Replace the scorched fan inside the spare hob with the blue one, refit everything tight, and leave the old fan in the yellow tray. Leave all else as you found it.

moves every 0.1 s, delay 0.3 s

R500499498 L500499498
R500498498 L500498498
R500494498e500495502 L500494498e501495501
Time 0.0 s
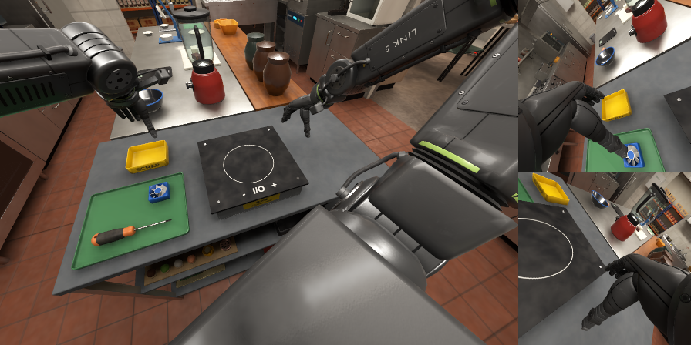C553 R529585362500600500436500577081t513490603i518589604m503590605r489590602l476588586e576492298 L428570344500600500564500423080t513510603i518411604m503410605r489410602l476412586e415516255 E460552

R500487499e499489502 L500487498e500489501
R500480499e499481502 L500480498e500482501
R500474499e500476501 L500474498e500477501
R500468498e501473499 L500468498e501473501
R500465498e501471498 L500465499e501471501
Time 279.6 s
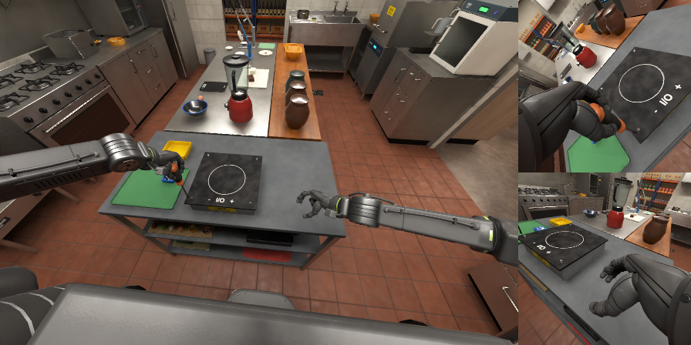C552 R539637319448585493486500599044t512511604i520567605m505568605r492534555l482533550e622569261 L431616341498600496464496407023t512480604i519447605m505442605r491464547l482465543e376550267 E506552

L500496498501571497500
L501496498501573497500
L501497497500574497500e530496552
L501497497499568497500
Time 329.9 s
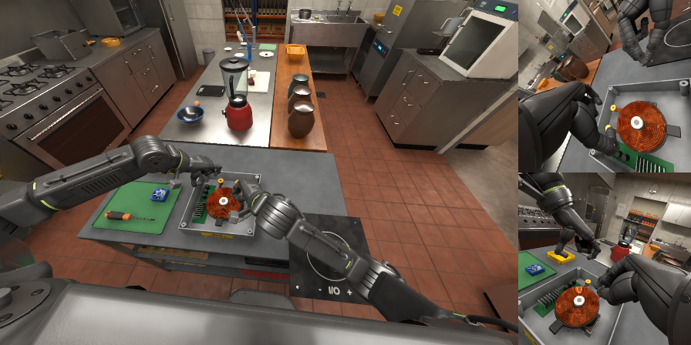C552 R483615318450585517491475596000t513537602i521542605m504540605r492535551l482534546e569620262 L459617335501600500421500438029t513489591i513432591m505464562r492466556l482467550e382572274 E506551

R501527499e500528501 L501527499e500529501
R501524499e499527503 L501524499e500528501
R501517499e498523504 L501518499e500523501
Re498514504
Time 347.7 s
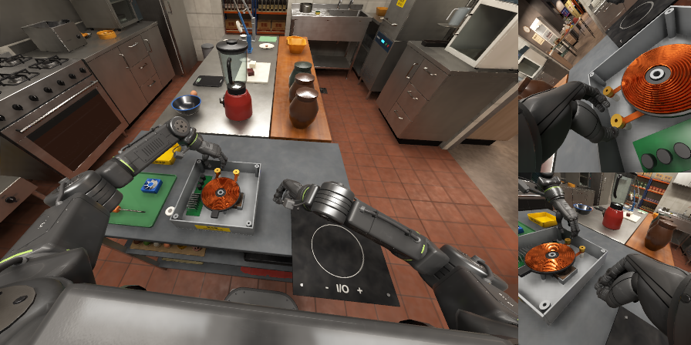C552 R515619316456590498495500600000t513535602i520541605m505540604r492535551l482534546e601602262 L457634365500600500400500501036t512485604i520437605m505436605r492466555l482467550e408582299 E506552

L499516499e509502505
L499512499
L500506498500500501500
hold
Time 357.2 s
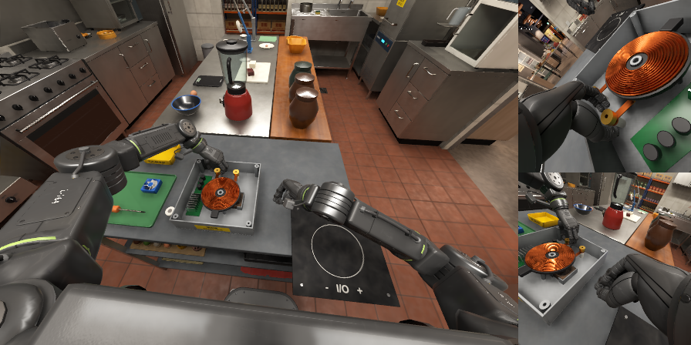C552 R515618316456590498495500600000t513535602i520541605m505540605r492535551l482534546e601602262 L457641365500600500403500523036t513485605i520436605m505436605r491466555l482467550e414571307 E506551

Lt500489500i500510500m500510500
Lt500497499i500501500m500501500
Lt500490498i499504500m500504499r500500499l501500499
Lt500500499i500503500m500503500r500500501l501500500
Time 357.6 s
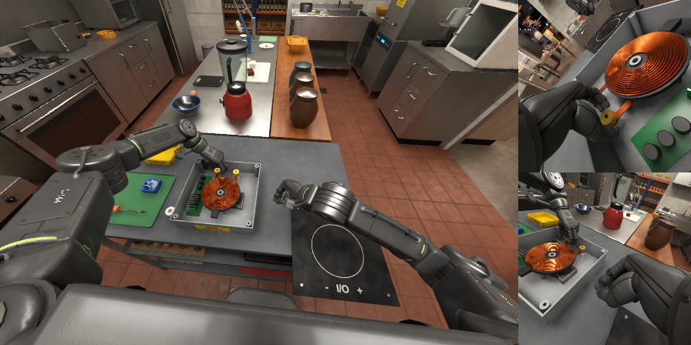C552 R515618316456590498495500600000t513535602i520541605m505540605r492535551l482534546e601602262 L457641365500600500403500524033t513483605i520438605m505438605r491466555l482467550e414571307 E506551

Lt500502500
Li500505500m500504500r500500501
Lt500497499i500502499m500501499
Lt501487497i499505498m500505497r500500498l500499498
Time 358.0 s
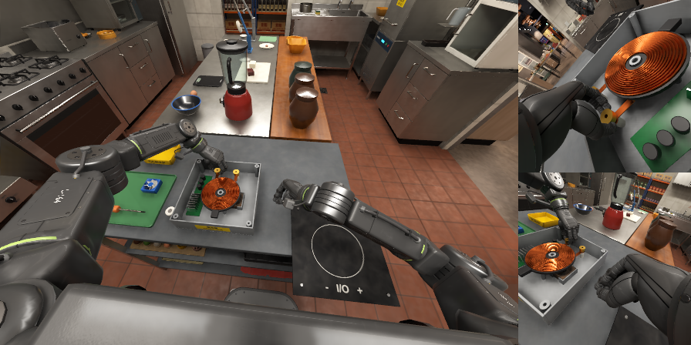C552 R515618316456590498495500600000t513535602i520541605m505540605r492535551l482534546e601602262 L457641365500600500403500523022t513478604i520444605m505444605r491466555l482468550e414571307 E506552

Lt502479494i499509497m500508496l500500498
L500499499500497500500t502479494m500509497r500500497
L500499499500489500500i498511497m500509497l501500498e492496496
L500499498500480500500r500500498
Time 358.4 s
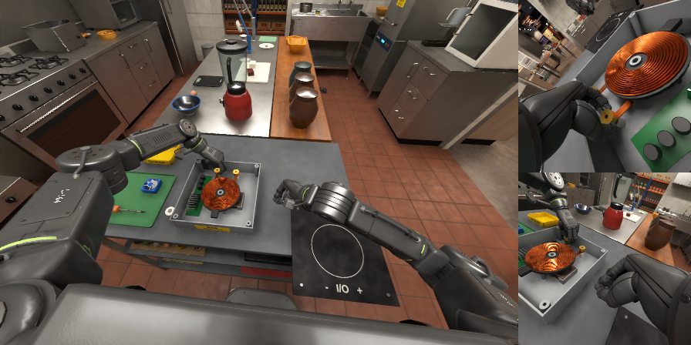C552 R515618316456590498495500600000t513535602i520541605m505540605r492535551l482534546e601602262 L457641365500600500403500523019t513477604i520445605m505446604r491466555l482467549e414571307 E506552

L500499498500469500500r500500498l501499498
L500499498500460500500r500500498l500500498
L500499499501453500500e470484484
L500499499501450500500r500500498l500500498
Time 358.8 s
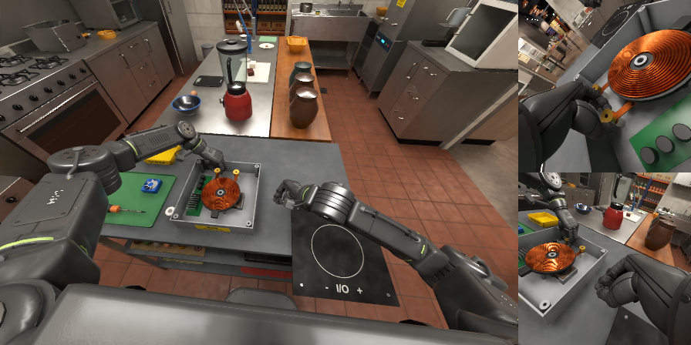C552 R515619316456590498495500600000t513535602i520541605m505540605r492535551l482534546e601602262 L457641365500600500401500510017t512476604i520446605m505446604r492466552l483467547e412571306 E506551

L500500499501452499500
L500500498501455499500e493465500
L500499498501459498500t504481493r500499498l500499499
L501499497500463498500e500479502
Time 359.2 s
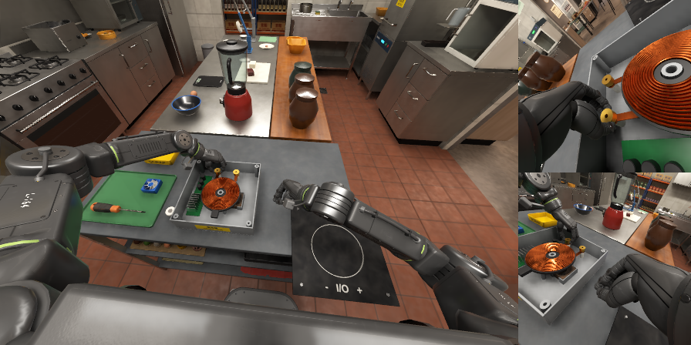C552 R515619316456590498495500600000t513535602i520541605m505540605r492535551l482534546e601602262 L457641365498600500408498461017t512476604i520446605m505446604r492466550l482467545e402566301 E506552

L502499497500466498500e496503497
L501500498500463499500
L501499499501456500500
L500499500501450500500
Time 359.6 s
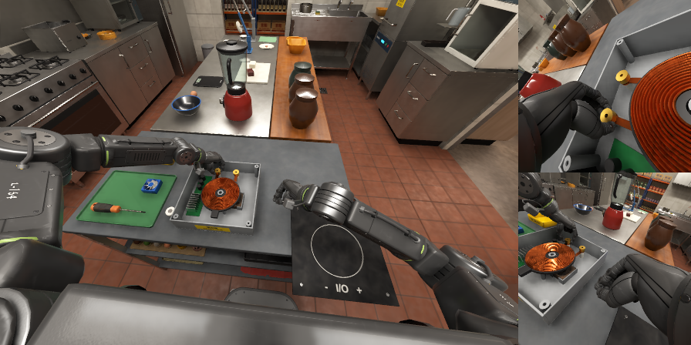C552 R515619316456590498495500600000t513535602i520541605m505540605r492535551l482534546e601602262 L457642365499600500434499425017t512475604i520445605m505446605r492466548l482466544e400556301 E506552

L500500501501446500500t508483494i499512496r500499499l500499499
L500500501500444500500e519517511
L500500501500443500500e528512518
L500500500499443500500t508482494m499511495r500499499
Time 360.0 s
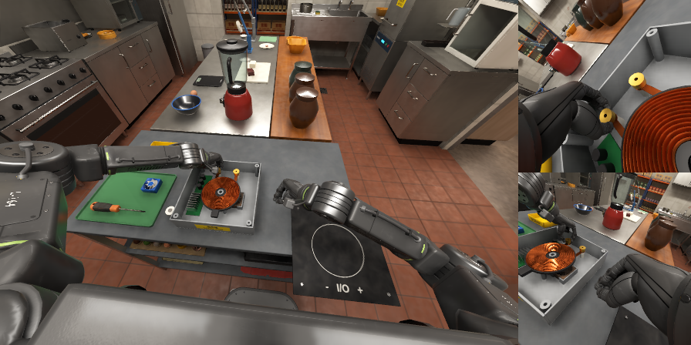C552 R515618316456590498495500600000t513535602i520541605m505540605r492535551l482534546e601602262 L457640365499600500474500403017t509474603i520445605m507444606r492465548l482466543e399561299 E506552

L501499499500444500500e538502524
L501500498500444500500e545492528
L502500498499445501500e554476532
L501500499499445501500m499508496e560467531
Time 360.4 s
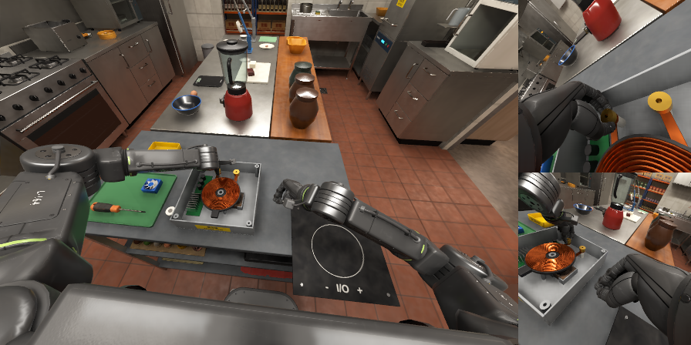C552 R515619316456590498495500600000t513535602i520541605m505540605r492535551l482534546e601602262 L457641365500600500535500406017t512476604i521446605m505447604r492464547l482465543e405567303 E506551

L501499499499446501500e563467527
L501498500500450502500e560473520
L501498500500457502500e553483514
L501498500500467501500i497512496m500507498e539490508
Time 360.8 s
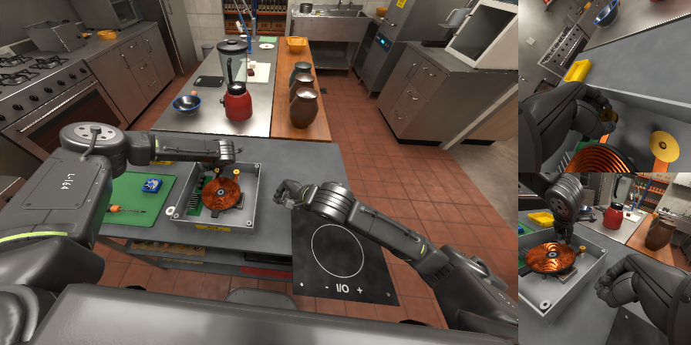C552 R515619316456590498495500600000t513535602i520541605m505540605r492535551l482534546e601602262 L457642365501600500582499442016t513476604i521446605m505447604r492464547l482465542e420561312 E506552

L501499500500479500500
Lt503489497i499507498m500504499
Lt500499500i501501500m500501499
Lt500501500i501499500m500499499
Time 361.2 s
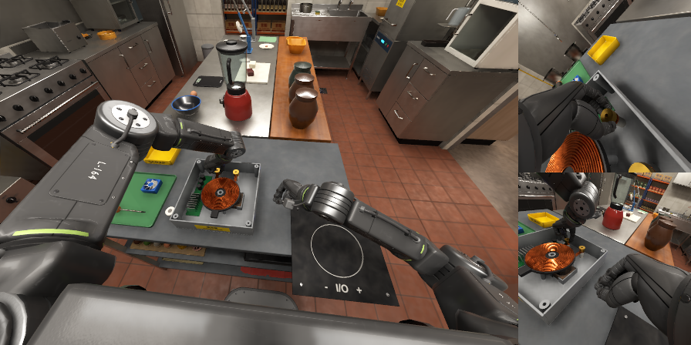C552 R515619316456590498495500600000t513535602i520541605m505540605r492535551l482534546e601602262 L457642365500600500599500483017t513476604i520446605m504447604r492464547l482465542e435554317 E506551

Lt501501500i500498500m500499499
Lt501501500i500498500m500498500
Lt501502500i500497500m500498500
L500499498t501507500i500493500m500492500r500501501l500501501
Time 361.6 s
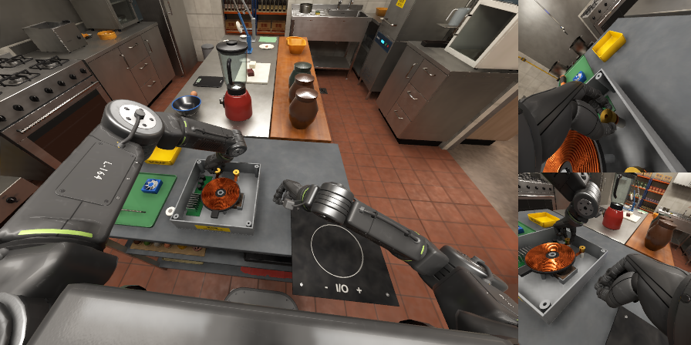C552 R515619316456590498495500600000t513535602i520541605m505540605r492535551l482534546e601602262 L457642365500600501599500489020t512478604i521445605m504446604r492464547l482465542e438554317 E506552

Lt500507500m501491500r500502505l500502504
Lt500505500i499495500m501493501r500501504l500501503
Lr500502504l501501505
L500497499500505500500r500500504
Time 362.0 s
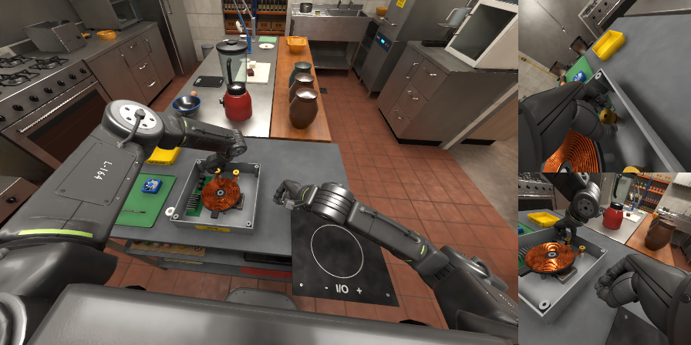C552 R515619316456590498495500600000t513535602i520541605m505540605r492535551l482534546e601602261 L457642365500600500599500489029t513482604i521440605m504441604r492465547l482465543e438554317 E506551

L500491499500516500500m500501500l501501503
L499486499500531500500r500499503
L499483498500548500500r500500502l500500501e474469494
L499483498499561500500l500500501e457475488
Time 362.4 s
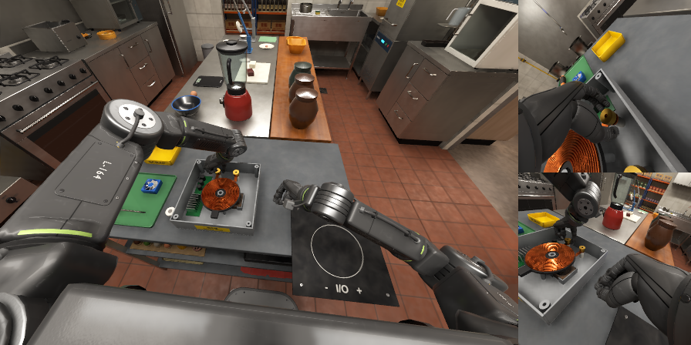C552 R515619316456590498495500600000t513535602i520541605m505540605r492535551l482534546e601602261 L457641365500600500599500487036t513485604i520436605m505436605r492466553l482467548e438554317 E506552

L500486497499568500500e440494481
L501490497500572500500e428512473
L500494498501573499500e426525467
L499496499501574499500e436521465
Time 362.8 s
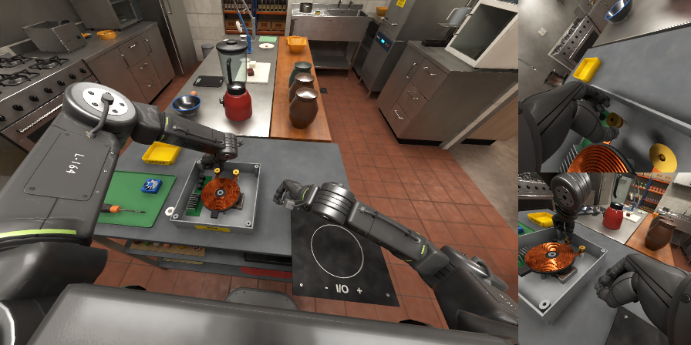C552 R515619316456590498495500600000t513535602i520541605m505540605r492535551l482534546e601602261 L457636365500600499579500439036t513485604i520436605m505437605r492466555l482467550e430545316 E506552

L498497499501574500500e449515467
L498498499502569500500e465507476
L499498500502557499500
L499498500502546498500e497488497
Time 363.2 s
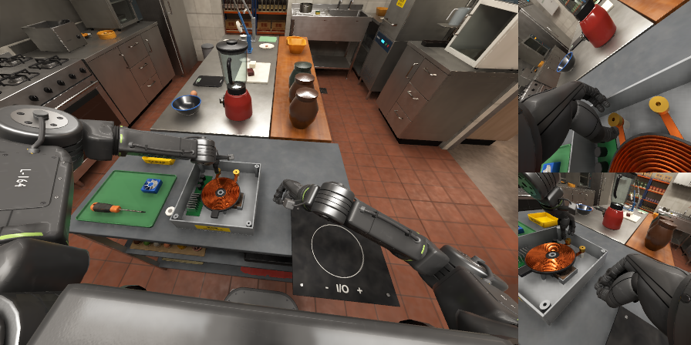C552 R515619316456590498495500600000t513535602i520541605m505540605r492535551l482534546e601602262 L458635364500600498510498401036t513485604i520436605m505437605r492466555l482467550e408550307 E506551

Re500500500 L499498501501539498500e503488502
L499498502501536499500e500503500
L500500502502537499500
L500501501502539499500e494542494
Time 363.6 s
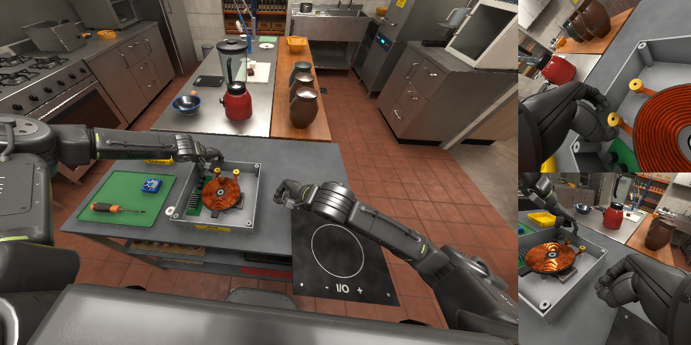C552 R515618316456590498495500600000t513535602i520541605m505540605r492535551l482534546e601602262 L457635364499600498449498414036t513485604i520436605m505437605r492466555l482467550e400550301 E506552

L500503499501542499500
Rt500502500 L499506498500550499500
L500510498500559498500
L502514498500559498500
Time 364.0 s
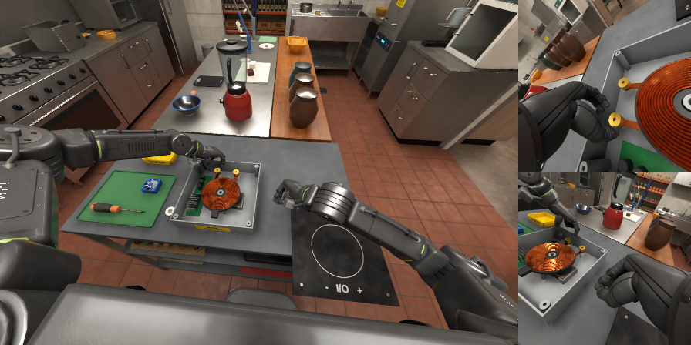C552 R515619316456590498495500600000t513535602i520541605m505540605r492535551l482534546e601602262 L457635365498600500419498442036t513485604i520436605m505437605r492466555l482467550e399554300 E506551

L503516498500553497500
L503513498500537498500
L502507497500521499500
hold
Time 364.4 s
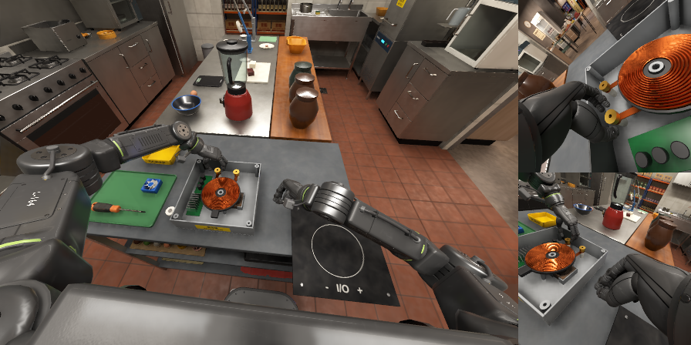C552 R515618316456590498495500600000t513536602i520541605m505540605r492535551l482534546e601602262 L456639365499600500400499498036t513485604i520436605m505437605r492466555l482467550e405567303 E506552

hold
hold
hold
Li500501500m500501500
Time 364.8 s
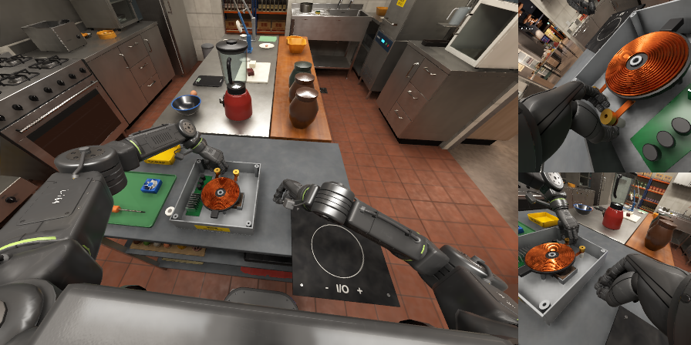C552 R515618316456590498495500600000t513536602i520541605m505540605r492535551l482534546e601602262 L457641364500600500403500523036t513485604i520436605m505437605r492466555l482467550e414571307 E506551

Rt500501499 Lt500494500i500507500m500506500
Lt500489500i500511500m500511500
Lt500496500i500502500m500502500
Rt500501500 Lt500502500i500501500m500501500
Lt500502500i500504500m501500500
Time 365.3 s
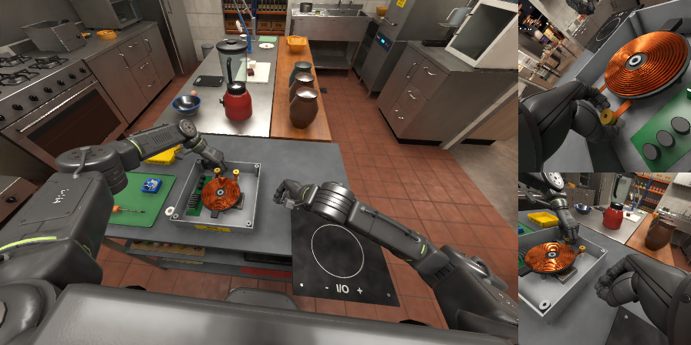C552 R515618316456590498495500600000t513536602i520541605m505540605r492535551l482534546e601602262 L457641365500600500403500523030t513483604i520440605m505440605r492466555l482467550e414571307 E506551

Lt500492499i499506499m500506499r500500499
Lt500501500i500501500m500501500r499500500
Lt500496500i500500499
Lt500495499i500505499m500503499
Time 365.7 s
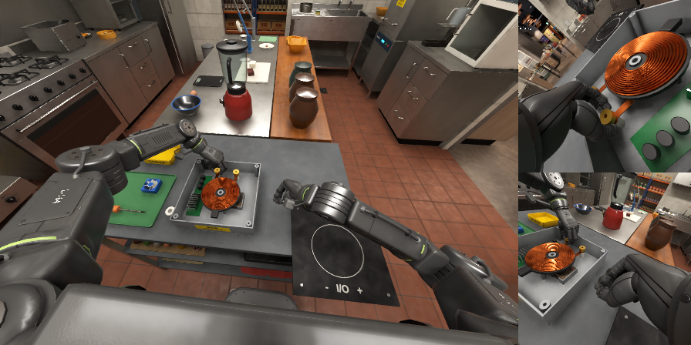C552 R515618316456590498495500600000t513535602i520541605m505540605r492535551l482534546e601602262 L457641365500600500403500523024t513481604i520444606m505443605r492466555l482467550e414571307 E506552

Lt501485497i499509498m500508498r500500498l500500498
Lt502479493i498513497m500511496
Li498512496l501500498
L500499499501494500500t502479493i498513496m499511496r500500498l501500498
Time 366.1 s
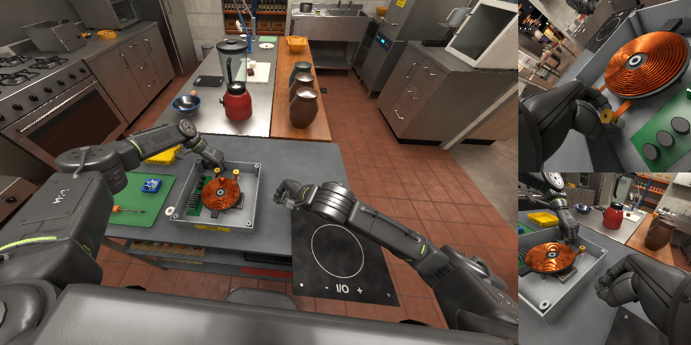C552 R515618316456590498495500600000t513535602i520541605m505540605r492535551l482534546e601602262 L457641365500600500403500523020t513477604i520445605m505444605r491466555l482467550e414571307 E506552

L500499499501486500500r500500498e488495495
L500499499500475500500r500500498l500500498
L499499499500465500500r500500498l500500498
L500500499500457500500
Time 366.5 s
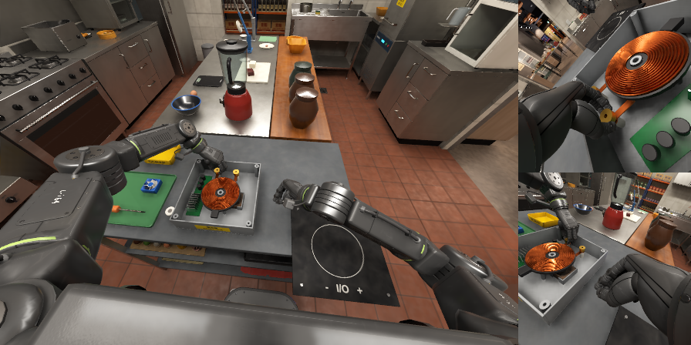C552 R515618316456590498495500600000t513535602i520541605m505540605r492535551l482534546e601602262 L457641365500600500402500520017t513476604i521447605m505446605r491466553l483467547e414571307 E506552

L499500499500451500500r500500498l500499498e472482485
L499500499501451499500
L500500499501453499500
L500500499501457499500r500499498l500499499
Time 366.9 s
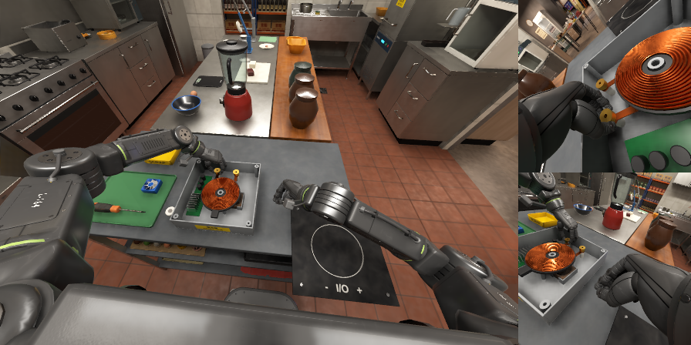C552 R515619316456590498495500600000t513535602i520541605m505540605r492535551l482534546e601602262 L457642365499600500402499482016t513476604i521447605m504446605r492466550l482467545e406569303 E506551

L500500498500461499500e503468506
L500500497500464498500e500488502
L500500498500465499500
L500500498501461499500
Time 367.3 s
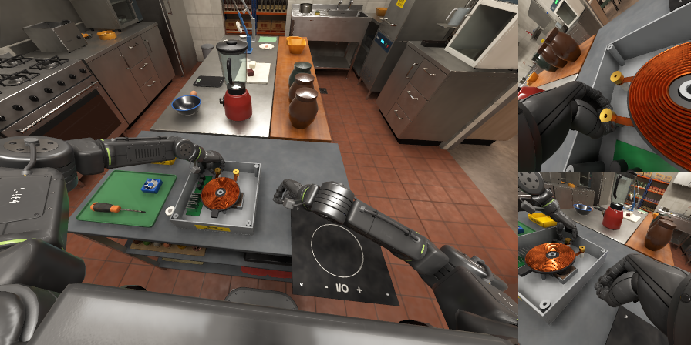C552 R515619317456590498495500600000t513535602i520541605m505540605r492535551l482534546e601602262 L457642365498600500423499436016t513476604i521447606m504447605r492466548l482466544e400560301 E506552

L499500500501454500500t505481494r500499499l500499499
L498500501501448500500t507483494m500511495
L498500501501445500500t508486495i497511496m500510495
L498501501500444500500t508488497i497510497m500509496r500499500e522517513
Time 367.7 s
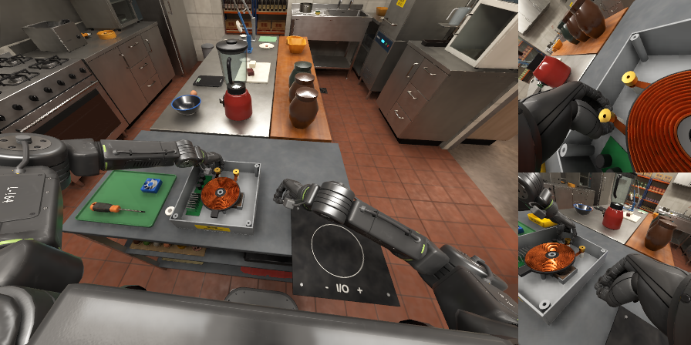C552 R515618316456590498495500600000t513535602i520541605m505540605r492535551l482534546e601602262 L457641364500600499454499411016t509474604i521447606m505444606r492465548l482465543e399558300 E506552

L499500500499444500500t506489497e528510518
L500500499499444500500t503485495i497512496
L501500498499445501500t502481493i497513495m499508496e540500525
L501500498499445501500t502480492e547486529
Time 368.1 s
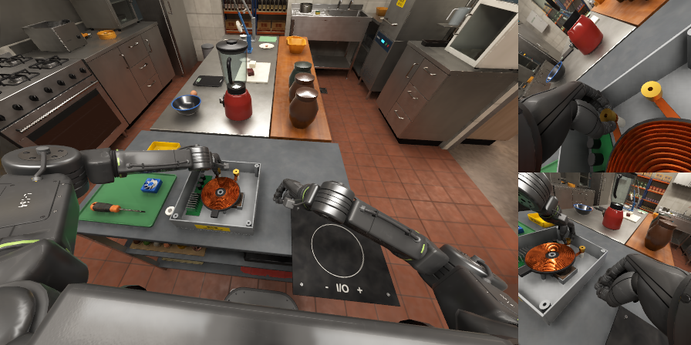C552 R515618316456590498495500600000t513535602i520541605m505540605r492535551l482534546e601602262 L457641365500600500511500401017t514476604i521447606m505446605r492464547l481464542e401565301 E506552

L501500498499445502500t502479492i497514495m500509496e558471533
L500499499500446502500t502480493e562464530
L499499499500447502500e563469525
L499499499500453502500e556476517
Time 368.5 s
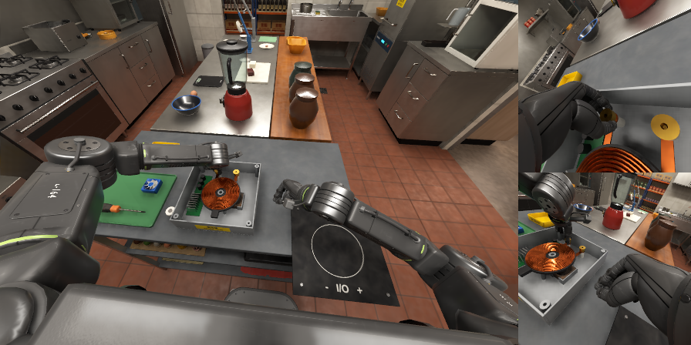C552 R515619316456590498495500600000t513535602i520541605m505540605r492535551l482534546e601602262 L457642365502600499566498425016t514475604i521447605m504447604r492464547l481464542e413566308 E506552

L500499499500460501500e546486511
L500498499500472501500
Lt501483494i497512496m500508497
L500499499t501493498i499505499m500503499
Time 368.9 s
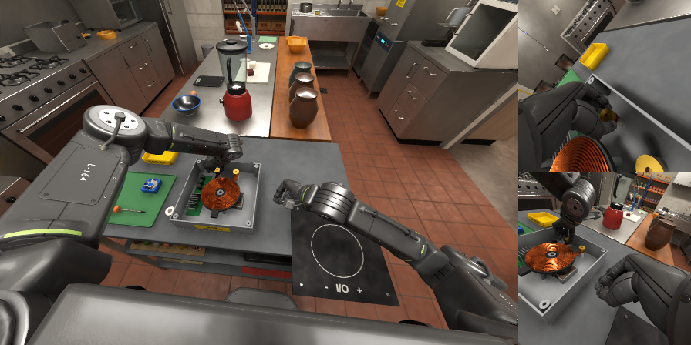C552 R515618316456590498495500600000t513535602i520541605m505540605r492535551l482534546e600602262 L457641365500600500596500471016t514476604i521447605m505447604r492464547l481464542e430555316 E506552

Lt501500500i500499500m500500499
Lt501501500m500499500
Lt501501500i500498500m500498500
Lt500502500i500498500m500498500
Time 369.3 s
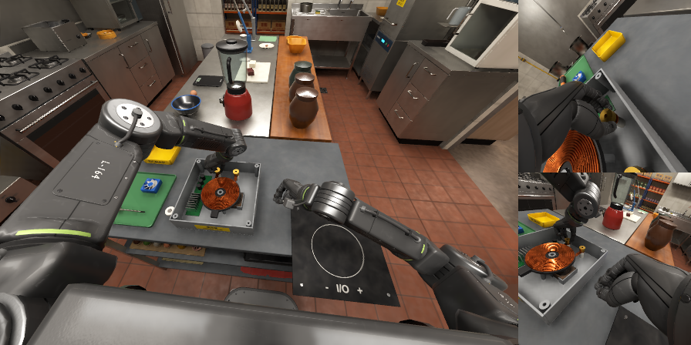C552 R515618316456590498495500600000t513535602i520541605m505540605r492535551l482534546e601602262 L457641365500600500599500489018t513477604i521446606m505446605r492464547l481464542e438553317 E506551

Lt500504500i500495500m500496500
Lt499508500i499491499m500491500r500501504l500501501
Lt499506500i499493499m500493500r500501503l500501504
Lr500502506l500502504
Rm499500499 Li499499500m500499500r500500503l501502505
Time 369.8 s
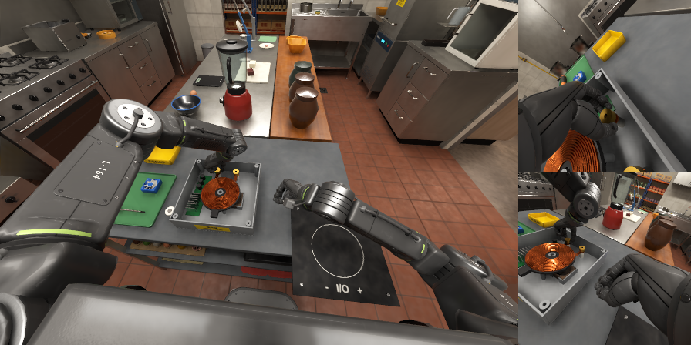C552 R515618316456590498495500600000t513535602i520541605m505540605r492535551l482534546e601602262 L457641365500600500599500489025t514480604i521442606m505442605r492464547l481464542e438554317 E506551

L499495499500509500500r500500503e498491500
L499489499500520500500r500500502l501501503
Rm500499500 L499484499500538500500
L499482498500554500500
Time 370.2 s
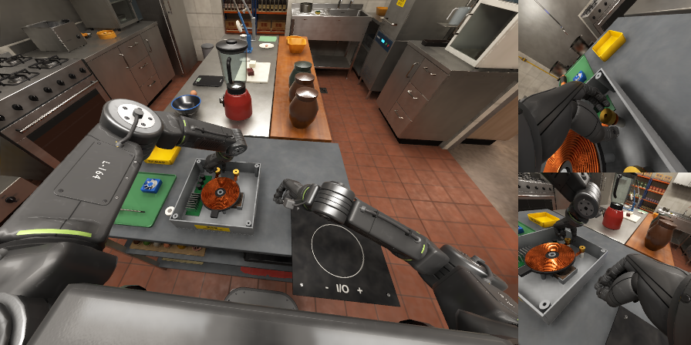C552 R515618316456590498495500600000t513535602i520541605m505540605r492535551l482534546e601602262 L457641365500600500599500489036t513485604i520436605m505436605r492466553l482467547e438554317 E506552

L500484497500565499500r500500501e447484485
L500487497499571499500e432501477
L501491498500573499500e426518470
L500495499501573499500e430524466
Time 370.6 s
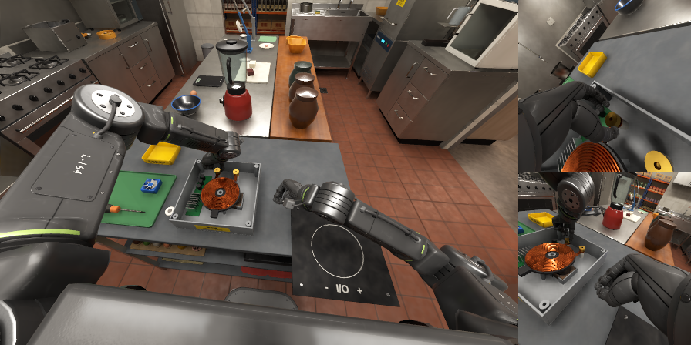C552 R515618316456590498495500600000t513536602i520541605m504541605r492535551l482534546e601602262 L456637365499600500586500448036t513485604i520436605m505436605r492466554l482468550e432547316 E506552

L499496499502574500500e442518467
L498497499502573500500e456511471
L498498499502565499500e471505479
L499498500502553498500
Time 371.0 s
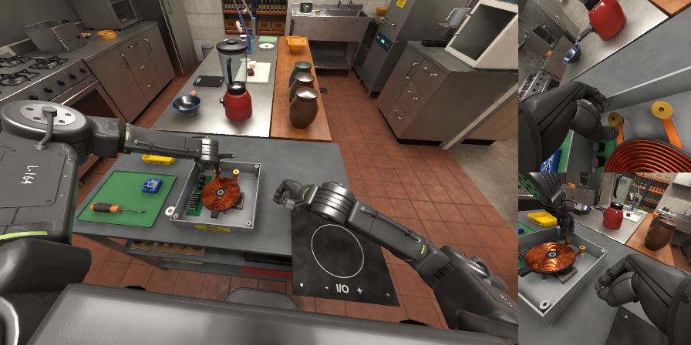C552 R515618316456590498495500600000t513536602i520541605m504541605r492535551l482534546e601602262 L457635364500600498522498403036t513485604i520436605m505436605r492466555l482468550e411549308 E506551

L500498501502543498500
Re501500500 L499498502501537499500e504490503
L499499503501536499500
L500500502501538499500e493534493
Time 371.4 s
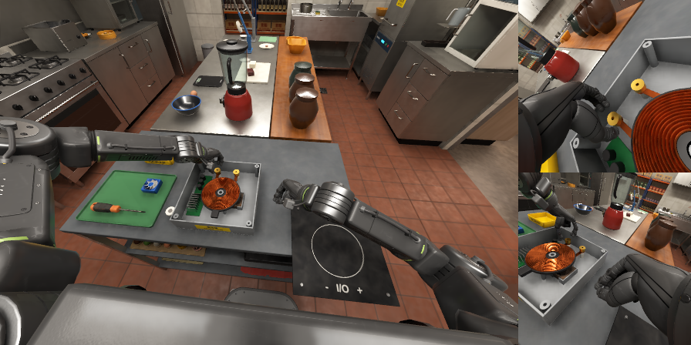C552 R515618316456590498495500600000t513536602i520541605m504541605r492535551l482534546e601602262 L457635364499600498454498411036t513485604i520436605m505436605r492466555l482468550e400551301 E506552

L501501500501540499500
L500503499501544499500
L500507498501553499500
L501512498500560498500
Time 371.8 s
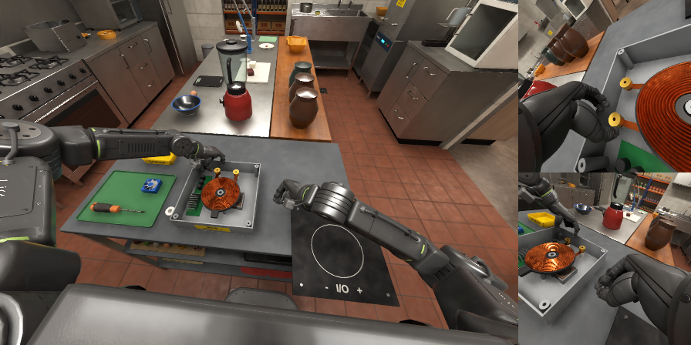C552 R515619316456590498495500600000t513536602i520541605m504541605r492535551l482534546e601602262 L457635365498600499423498437036t513485604i520436605m505436605r492466555l482468550e400552301 E506551

L502515498500558497500
L502515498500548497500
L502511497501531498500
hold
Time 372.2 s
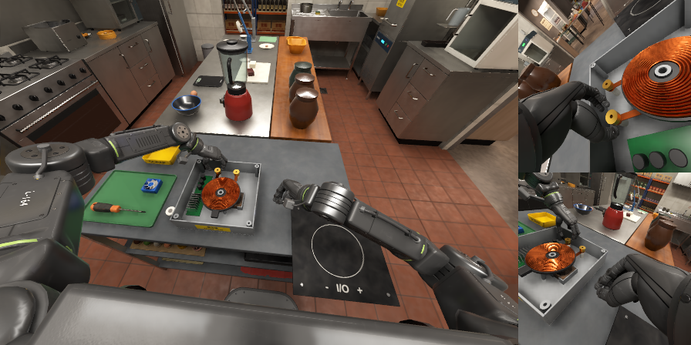C552 R515619316456590498495500600000t513536602i520541605m504541605r492535551l482534546e601602262 L456638365498600500401498489036t513485604i520436605m505436605r492466555l482468550e403565302 E506552

Rt501502499
hold
hold
Rt501501500
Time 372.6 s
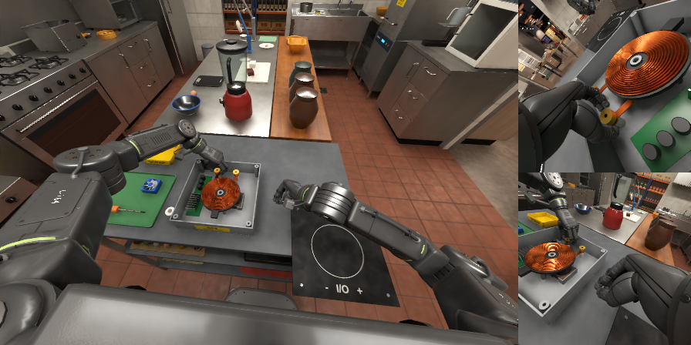C552 R515619316456590498495500600000t513536602i520541605m504541605r492535551l482534546e601602261 L457641364501600500403501523036t513485604i520436605m505436605r492466555l482468550e413571306 E506551

Lt500497500i500503500m500503500
Lt500491500i500508500m500508500
Rt501502500 Lt500489500i500511500m500511500
Lt500495500i500502500m500502500
Lt500501500i500501500m500501500
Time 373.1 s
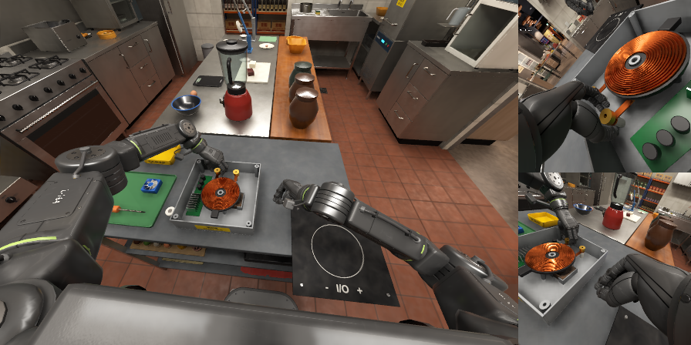C552 R515619316456590498495500600000t513536602i520541605m504540605r492535551l482534546e601602262 L457641365500600500403500523034t513484604i520437605m505437605r492466555l482468550e414571307 E506551

Lt500497499i500502499m500503499
Lt501488497i499508499m500508498r500500498l500499499
Lt502480493i499511497m500511496l500500498
L500499499500498500500t502480493i499510497r500500498l501500498
L500499499500491500500t502479493i499510497m499511496r500500498l501500498
